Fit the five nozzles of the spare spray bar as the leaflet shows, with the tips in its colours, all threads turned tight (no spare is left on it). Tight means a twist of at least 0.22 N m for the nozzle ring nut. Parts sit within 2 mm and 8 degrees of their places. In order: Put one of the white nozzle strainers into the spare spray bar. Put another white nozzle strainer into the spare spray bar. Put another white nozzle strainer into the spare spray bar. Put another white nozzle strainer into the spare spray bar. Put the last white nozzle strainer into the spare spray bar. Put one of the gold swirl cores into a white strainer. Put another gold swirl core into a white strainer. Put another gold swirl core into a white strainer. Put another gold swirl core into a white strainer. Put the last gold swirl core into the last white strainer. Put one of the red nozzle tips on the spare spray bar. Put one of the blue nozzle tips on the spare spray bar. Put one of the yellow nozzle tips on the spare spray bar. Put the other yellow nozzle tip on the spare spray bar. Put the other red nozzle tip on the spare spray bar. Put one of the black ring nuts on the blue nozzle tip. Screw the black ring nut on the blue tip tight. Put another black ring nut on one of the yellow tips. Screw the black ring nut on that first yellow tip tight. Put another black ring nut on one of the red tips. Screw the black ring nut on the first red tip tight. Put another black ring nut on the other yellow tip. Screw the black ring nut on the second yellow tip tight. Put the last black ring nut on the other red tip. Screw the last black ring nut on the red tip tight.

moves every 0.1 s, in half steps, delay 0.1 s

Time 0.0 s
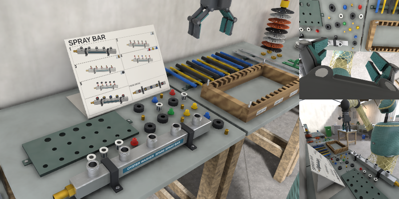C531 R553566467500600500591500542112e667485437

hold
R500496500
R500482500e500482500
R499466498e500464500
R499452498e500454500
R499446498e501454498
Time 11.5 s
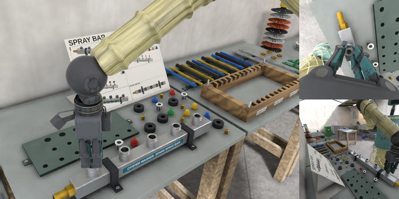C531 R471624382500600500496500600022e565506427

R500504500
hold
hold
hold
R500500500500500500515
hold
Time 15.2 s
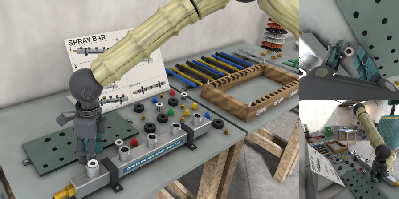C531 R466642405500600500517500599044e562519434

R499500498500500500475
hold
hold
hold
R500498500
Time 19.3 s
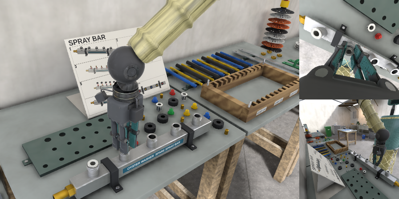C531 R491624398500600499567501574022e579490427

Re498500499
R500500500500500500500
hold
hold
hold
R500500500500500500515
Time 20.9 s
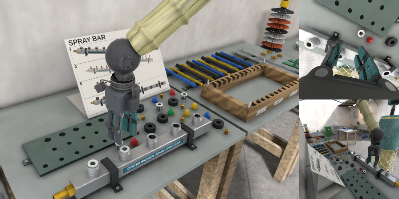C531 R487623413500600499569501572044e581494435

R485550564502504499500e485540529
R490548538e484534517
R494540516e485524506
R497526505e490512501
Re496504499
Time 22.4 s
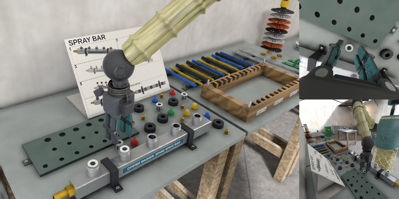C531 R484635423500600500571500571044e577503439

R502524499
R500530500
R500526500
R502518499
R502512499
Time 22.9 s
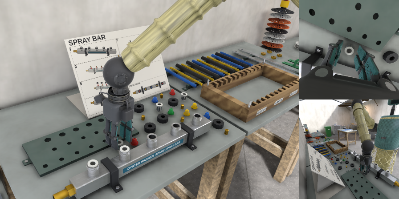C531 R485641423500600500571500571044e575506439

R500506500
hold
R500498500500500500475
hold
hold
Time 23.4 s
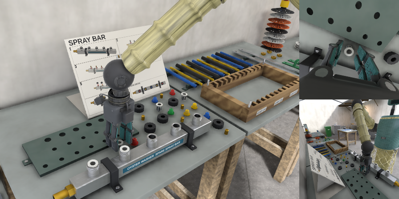C531 R485642423500600500571500571033e574506439

hold
R500498500
R502486499
R503470497
R517450493500496500500
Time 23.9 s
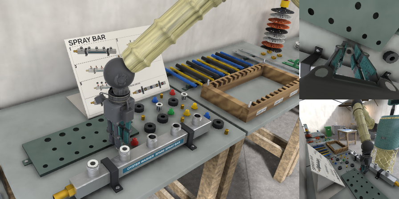C531 R485638423500600500571500571022e576504439

R530434489500494500500e545456506
R542426486500492500500
R549428482500490500500
R549438482500492500500
R543452484500494500500
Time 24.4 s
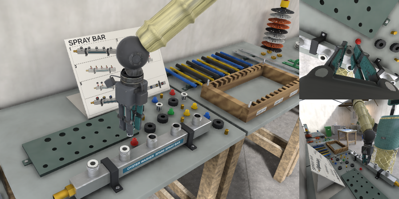C531 R496621419499600500565500576022e590490439

R534472488e533478507
R523486492e521490507
R511496495e509496502
Re502500501
hold
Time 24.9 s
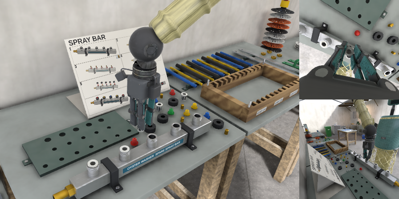C531 R502616417499600500564500577022e595486439

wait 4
R500498500
hold
R502500499
R515500494
R530500487
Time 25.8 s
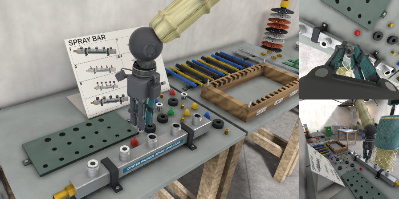C531 R502617417500600500564500577022e596486439

R536502486
R532504487
R524508491499500498500
R515510494499502498500
R506512498500518500500
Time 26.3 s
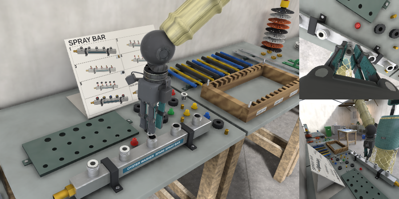C531 R510618414500600500564500576022e598483438

R502512499500534500500
R499508498500544500500e487490475
R499508498500546500500
R500510500500546500500
R500516500500544500500
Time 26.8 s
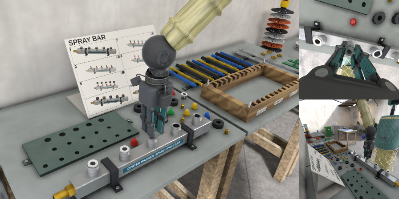C531 R510621414500600500587500550022e595480430

R499518498500534500500
R500520500500522500500
R500514500
R500504500500502500500
hold
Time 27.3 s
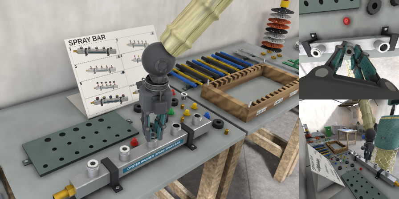C531 R510625414500600500596500529022e591479426

hold
R500500500500500500515
hold
hold
hold
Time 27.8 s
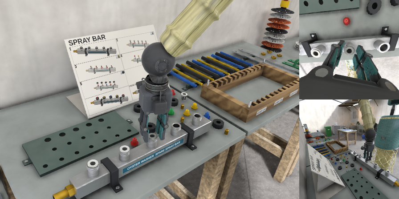C531 R510625414500600500596500529037e591479426

hold
R502490506
R502482516e519498517
R506482544500496500500
R508492574500494500507
R511502597500492500500
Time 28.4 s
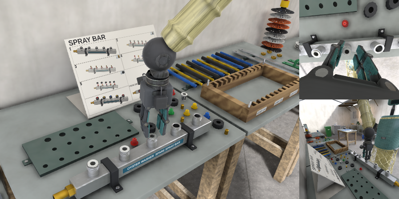C531 R511622421500600500595500531037e597480433

R512506603500490500500e535528567
R513508606500490500500e538532568
R514512608500488500500e534534563
R514514608502488499500e533536557
R513516606502488499500e530536554
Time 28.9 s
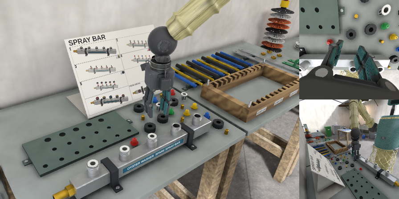C531 R515624449500600499591500540044e606489450

R515520604502488499500e527540553
R512522603501490502500
R512528596500492500500
R509530585502494499500
R506528557502496499500
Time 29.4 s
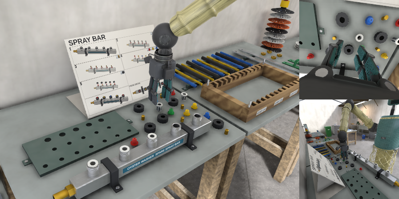C531 R518630477500600499587500549044e612501463

R502522531
R501514510e500512508
hold
hold
hold
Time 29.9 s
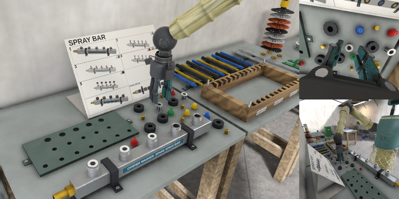C531 R519635484500600499587500550044e612504466

hold
hold
R499498498
hold
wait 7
R500512500
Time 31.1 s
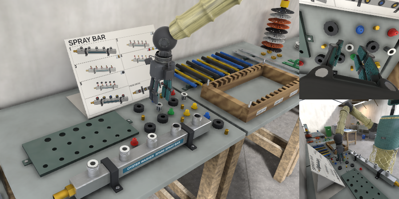C531 R519634483500600500587500550044e612504466

R500524500
R500528500
R500526500
R500518500
R500512500
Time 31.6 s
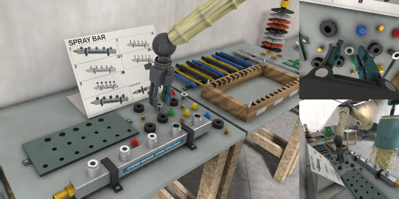C531 R519641484500600500587500550044e609507466

hold
hold
R501500498500500500475
hold
R500498500
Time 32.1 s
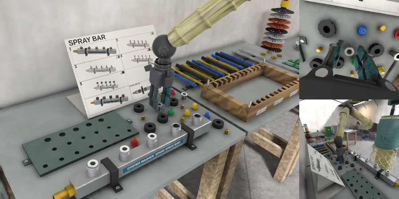C531 R519642483500600500587500550024e609507466

hold
R500498500
R501486496
R501472489e513484496
R505460472501504502500e517470487
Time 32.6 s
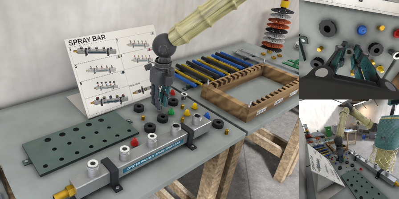C531 R519639483500600500587500550022e610505466

R509452452500508500500e516456475
R513450430499512498500e511444464
R515450419499514498500e509440458
R515452415500516500500e510440454
R517454414500516500500e509442452
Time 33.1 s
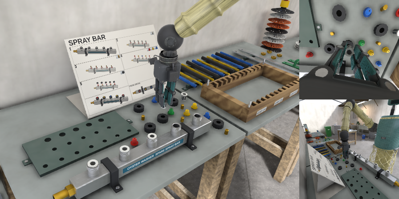C531 R522626464500600500592500540022e614490456

R519458412499516498500e507444450
R517462412498516499500
R515470419498514499500
R513478430500510500500
R510488447500506500500
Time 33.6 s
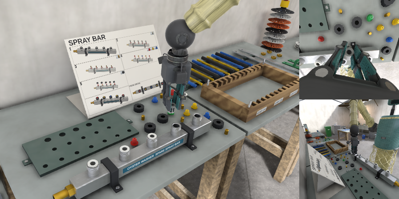C531 R527617442500600500596500527022e614477442

R505494467
R502498485
hold
hold
hold
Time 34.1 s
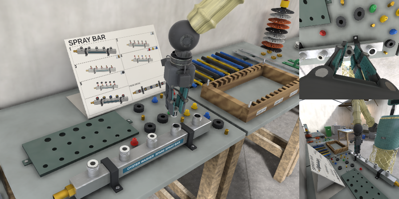C531 R528616438500600500597500526022e614475439

hold
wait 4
R503500482
R507500467e499494490
R508502462e497494488
R508506469e494494487
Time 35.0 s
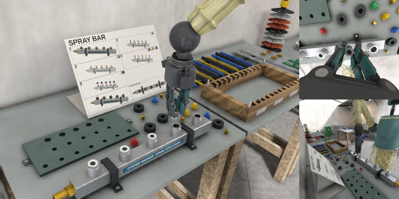C531 R529616434500600500597500526022e613474437

R504508478e491496490
R503510487498504501500e492498492
R500510494498520501500e485496483
R499512498500536500500e478492475
R499510498500544500500e477490469
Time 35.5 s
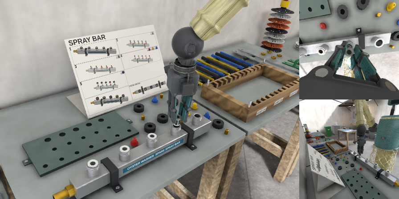C531 R530619429500600499599500516022e610472433

R499508498500546500500e478490467
R500510500500546500500e476492465
R500518500500544500500e472496466
R500522500499532498500e473502477
R499520498502520499500e478506488
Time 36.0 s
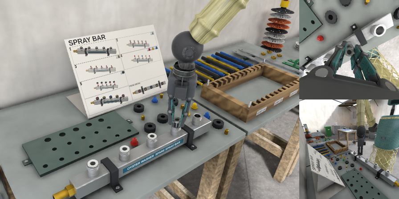C531 R530623429500600499597500475022e603471424

R500512500e488504495
R502504499500502500500e496500499
hold
hold
hold
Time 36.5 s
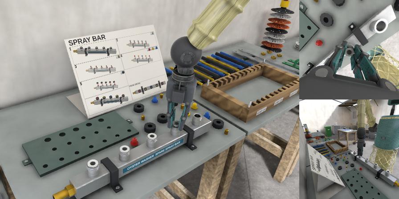C531 R530625429500600500595500469022e601471424

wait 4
R502500499500500500515
hold
R500498500
hold
R499494504
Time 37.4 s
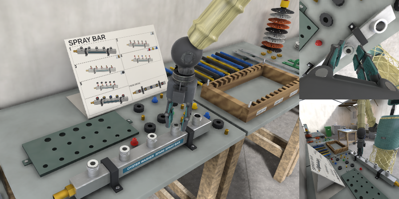C531 R530625429500600500595500469037e602471424

R503486510
R507482531500502500500
R512488559500504500500
R517496582500506500500e534512547
R521504596500506500500
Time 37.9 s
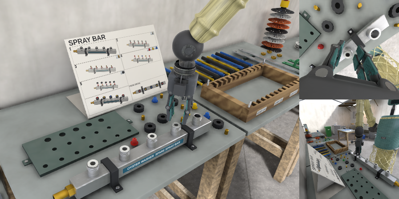C531 R532622439500600500595500468037e608472430

R522506602500508500507
R523506604500510500500e529524552
R522508602502510499500e527526551
R523512604502508499500
R521514604502508499500
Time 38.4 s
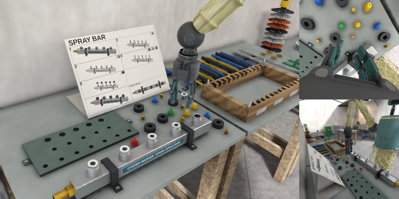C531 R538624467500600499592500460044e616478445

R522514600500510500500
R522516600500510500500e522536548
R522520602502508499500e520540548
R521526596502506499500
R516526585502506499500
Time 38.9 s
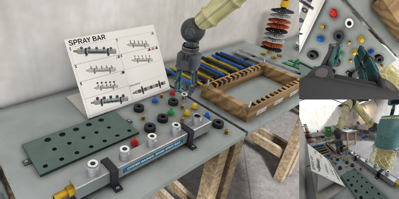C531 R545629497500600499588500452044e622489458

R512526565502504499500
R508524537
R505518517
hold
hold
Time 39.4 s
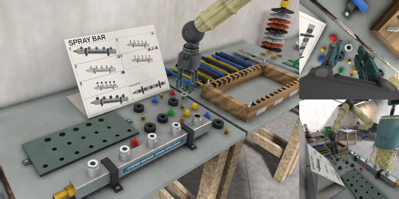C531 R547635508500600499587500451044e621495463

hold
R499498498500502500500
hold
hold
hold
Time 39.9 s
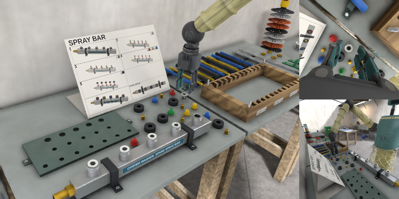C531 R547635507500600500587500450044e621494462

hold
R498500499
hold
hold
R499498498
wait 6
R499512498
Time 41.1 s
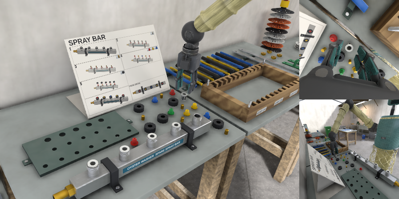C531 R546635507500600500587500450044e621494462

R501524498e496514509
R502528499e497516511
R500524500
R499518498
R499512498
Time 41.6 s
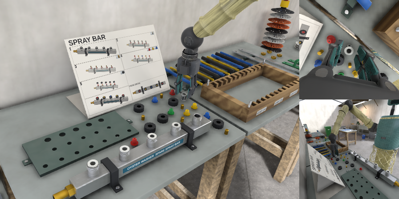C531 R546641507500600499587500450044e619498464

hold
hold
R500498500500500500475
hold
hold
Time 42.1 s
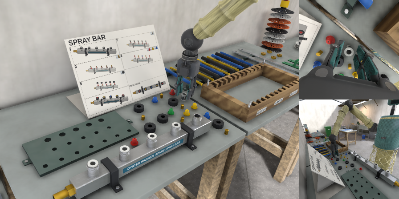C531 R546642507500600499587500450024e619498465

hold
R499496498
R499484496
R500468492
R502458470500496500500
R503454445500492500500
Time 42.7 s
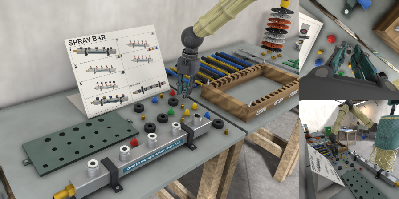C531 R547637506500600499587500450023e621494462

R501450423502488499500e518448462
R503450408500486500500e521444457
R505452401498484501500e519446455
R505456399498482499500e516448454
R505460399499484498500e514454454
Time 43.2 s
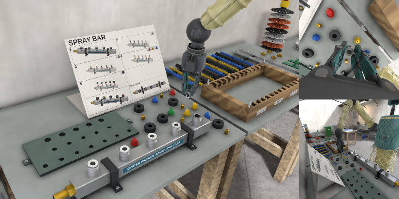C531 R548624483499600500592501462023e625479450

R504464397500484500500
R504470403498486501500
R505478413498490499500
R501488435498494499500
R499494459
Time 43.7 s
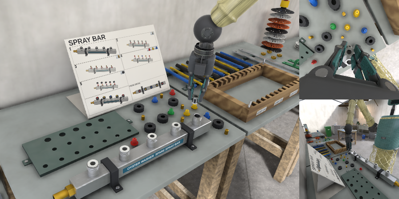C531 R549617458500600500596500474023e626469437

R501498481
hold
hold
hold
hold
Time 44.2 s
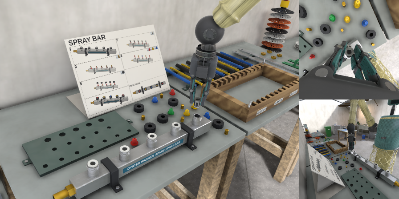C531 R549616454500600500597500474023e626468437

hold
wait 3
R499500482e499498496
R500502465
R501502460
R500504465
